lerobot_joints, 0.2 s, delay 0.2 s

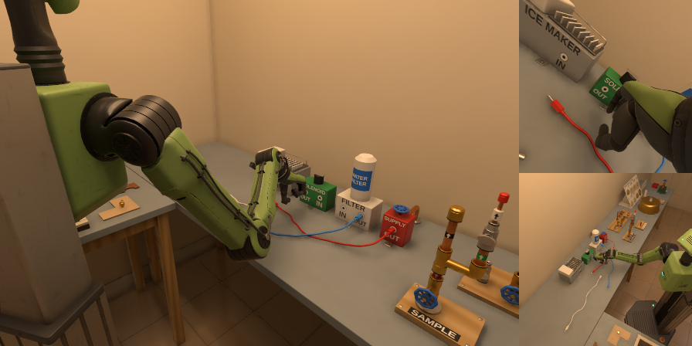R joints 16 26 102 -83 32, 550 -375 56, 4 -12 -99, 84 -54 10, 14, tips 17 26 106, 17 68 108, 6 43 74, -10 40 66. Torso joints 662. Base. Camera -377 -497 567, 89 24 -40, 26 -97 0
{"j1.pos": 15.6, "j2.pos": 26.4, "j3.pos": 101.8, "j4.pos": -83.2, "j5.pos": 32.3, "grip.pos": 15, "thumb_x.pos": 17.2, "thumb_y.pos": 26.2, "thumb_z.pos": 106.4, "index_x.pos": 17.1, "index_y.pos": 67.7, "index_z.pos": 108.1, "middle_x.pos": 6.4, "middle_y.pos": 43.3, "middle_z.pos": 74.5, "ring_x.pos": -10.0, "ring_y.pos": 40.4, "ring_z.pos": 66.4, "t1.pos": 661.7, "forward.pos": 0.0, "left.pos": 0.0, "turn_left.pos": 0.0}

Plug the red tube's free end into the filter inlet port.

{"j1.pos": 13.3, "j2.pos": 24.0, "j3.pos": 102.6, "j4.pos": -78.9, "j5.pos": 50.1, "grip.pos": 15, "thumb_x.pos": 17.0, "thumb_y.pos": 25.8, "thumb_z.pos": 106.8, "index_x.pos": 17.0, "index_y.pos": 68.1, "index_z.pos": 107.8, "middle_x.pos": 6.4, "middle_y.pos": 43.3, "middle_z.pos": 74.4, "ring_x.pos": -10.1, "ring_y.pos": 40.4, "ring_z.pos": 66.5, "t1.pos": 661.7, "forward.pos": -0.1, "left.pos": 0.0, "turn_left.pos": 0.0}
